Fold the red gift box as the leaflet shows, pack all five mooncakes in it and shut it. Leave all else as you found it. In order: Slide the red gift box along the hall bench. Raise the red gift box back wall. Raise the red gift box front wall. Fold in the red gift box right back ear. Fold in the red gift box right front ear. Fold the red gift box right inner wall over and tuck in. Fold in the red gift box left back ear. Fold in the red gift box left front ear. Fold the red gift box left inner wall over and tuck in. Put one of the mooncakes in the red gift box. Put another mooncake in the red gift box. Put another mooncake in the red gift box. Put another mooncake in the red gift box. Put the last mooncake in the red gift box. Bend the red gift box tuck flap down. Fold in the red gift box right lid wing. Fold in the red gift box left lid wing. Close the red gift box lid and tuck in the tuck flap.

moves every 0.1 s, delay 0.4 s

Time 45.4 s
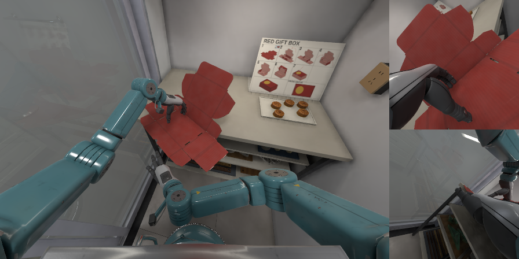C550 R470639300485595528454468583029t556604575i527643597m505653602e562596277 L480613366500600500425500434071t515502625i521415626m504418626e431581289 E500550

R507501512500510500500 L506506505t500489500i500511500m500505500
R507500511500510500500 L505507504t500489500m500503500
R504500507 L504507503t500488500
R501500503500502500500 L504506503t500488500
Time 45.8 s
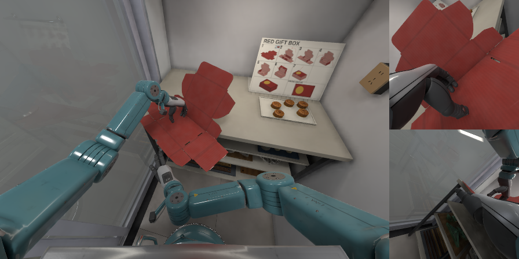C550 R471644303486594531462466586029t556604575i527643597m505653602e560598275 L482616368500600500425500434045t515491625i521429626m504434625e434581290 E500550

L504506503t500496499i500502499m500502499
L503506503t501487496i500509497m500505498
L502504502t500495500i501500500m499500500
Lt500491498i500503499m500502499
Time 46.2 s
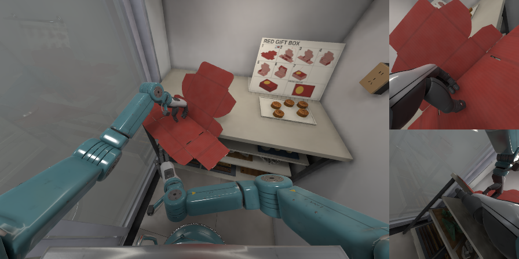C550 R473644307489594532471466590029t556604575i527643597m505653602e558598274 L485619370500600500425500434023t516476625i521438625m504437626e437580291 E500550

Lt501485496i500507498m500504499
Lt502479492i499512495m501506497
Lt499505502i500494502m500497501
hold
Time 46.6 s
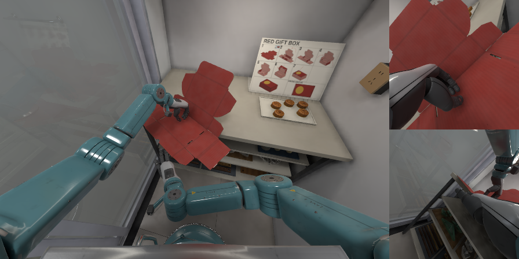C550 R473644307490594532471466590029t556604575i527643597m505653602e558598274 L486621371500600500425500434012t516468623i521441624m504440625e438580291 E500550

R500499500 Lt499512504
Li500495502
Lt500504501i500496501
Lt500504501
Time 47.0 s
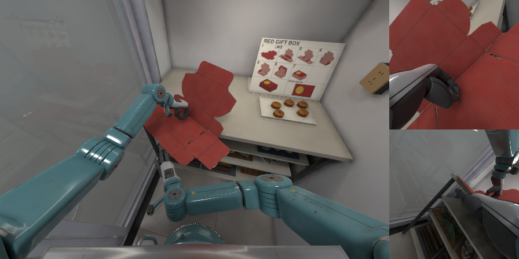C550 R473644307490594532471466590029t556604575i527643597m505653602e558598274 L486621370500600500425500434002t516460622i521444624m504442624e438580291 E500550

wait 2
L500503500
L500506500
L499508500
R500500500m499500500 L499509500i501499500
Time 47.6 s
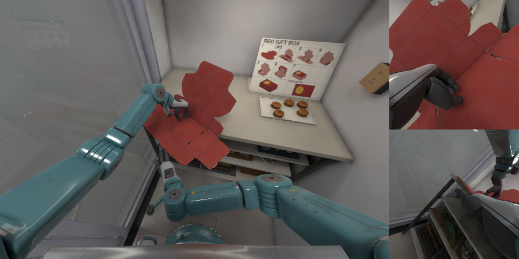C550 R473643307490594532471466590029t556604575i527643597m505653602e558598274 L486621371500600500425500434016t515468624i521437625m504438625e438580291 E500550

hold
L499509499
hold
Lt499502501
hold
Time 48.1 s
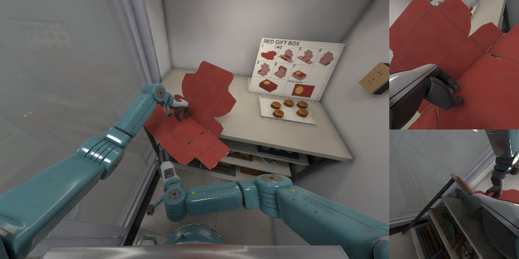C550 R473643307490594532471466590029t556604575i527643597m504653602e558598274 L486621371501600500425501434017t516469624i521437625m504438625e438580292 E500550

R502494502 L499510499t498501501i499500500
R505482503 L499511499i499501500
R506475505500501500500m500501500e505494509
R504474506500503500500e500494509
R502474507500505500500m499503497e496494507
R503475507498505500500m499501498e496494507 Lt498503500
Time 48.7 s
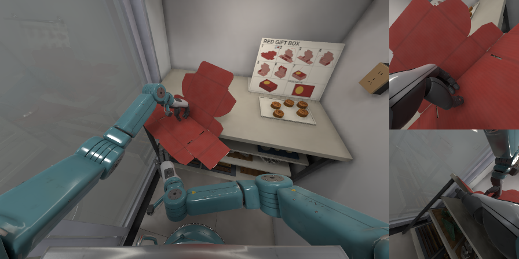C550 R473642307490594532471466589029t556604575i527643597m505652603e559598274 L486621371500600500425500434017t516469625i521436625m504438625e439579292 E500550

R506477509496505499500m498503496
R509479512494505499500
R512482514494505499500
R514486515494504499500m496508491 Lt497504501
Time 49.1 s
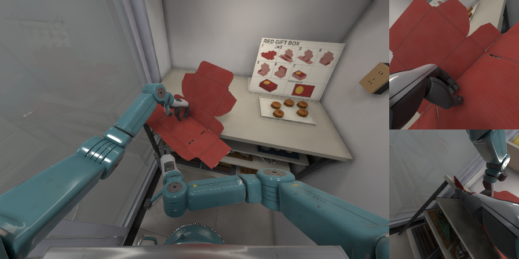C550 R475631309491594532475467591028t556604575i527643597m505651605e559596278 L486621371500600500425500434015t516468625i521437625m504438625e439579292 E500550

R515491515494504498500m494508490
R515495516493504498500m494508489 Lt497505501i501501500
R513498515493504499500m493507489 L498512499
R511501513494504499500m493507489
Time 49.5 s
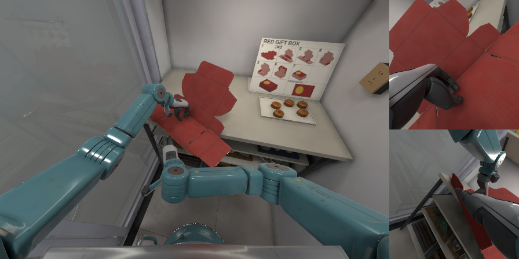C550 R479623313494597523479476595026t556604575i527643597m508647609e559593281 L486621371501600501425501434015t516467624i521437625m504438625e439580292 E500550

R508503510496504499500m492507489
R506504508497504500500m492506489 Lt497506502
R504504506498503500500m492506489
Rm493505490 Lt498507502
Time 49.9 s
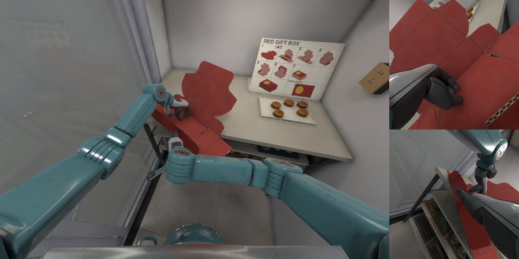C550 R484620317497599514482486597028t556604575i527643597m507651606e562591283 L486621371501600501425501434014t515467624i521438625m504438625e439580292 E500550

R500500498499502500500m494504491
R497494488m495501496e494499501 Lt498508501
R492492482m496499499 Lt498509501
R488496483m497498503 L497512498i499500500
